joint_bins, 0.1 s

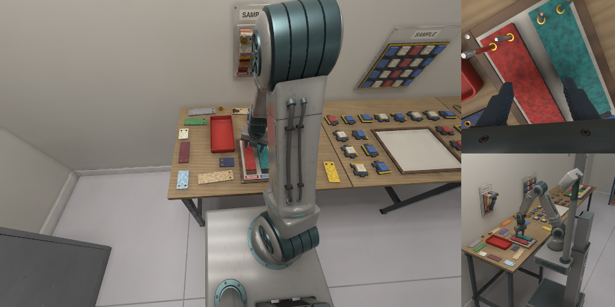R joints -17 22 -17 133 12 20 14, 441 0 64, 10 -4 -99, -40 -92 0, 59. Torso joints 495. Base. Head -5 56. Camera -6 144 695, 56 -5 -83, -9 -100 0

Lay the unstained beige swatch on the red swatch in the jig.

102 128 115 133 131 129 167 136 128 128 128 128 128 128
